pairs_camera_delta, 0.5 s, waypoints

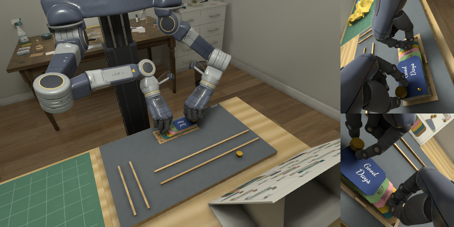R -25 61 780, -3 82 58, 56 49 -67, 0, tips 15 41 124, 23 48 125, 6 49 125, -10 43 58, -22 40 53. L 92 20 787, 6 79 61, 74 -44 50, 2, tips 1 -34 124, 29 -58 126, 7 -45 69, -10 -41 62, -22 -41 56. Base. Camera 571, -6 -79 -61

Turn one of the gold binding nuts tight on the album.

R: position x=-1 y=+4 z=+5 rotation rx=+0.1 ry=-0.4 rz=+0.3 thumb thumb_x=+1 thumb_y=+6 thumb_z=-2 index index_x=-1 index_y=+0 index_z=-1 middle middle_x=+0 middle_y=-2 middle_z=-1 ring ring_x=+0 ring_y=+0 ring_z=+0 little little_x=+0 little_y=+0 little_z=+0 | L: position x=+0 y=+0 z=+0 rotation rx=+0.0 ry=+0.0 rz=+0.0 grip=+10 thumb thumb_x=+15 thumb_y=+6 thumb_z=+0 index index_x=-14 index_y=-5 index_z=+0 middle middle_x=+0 middle_y=+0 middle_z=+0 ring ring_x=+0 ring_y=+0 ring_z=+0 little little_x=+1 little_y=+0 little_z=-1 | base forward=+0 left=+0 turn_left=+0.0
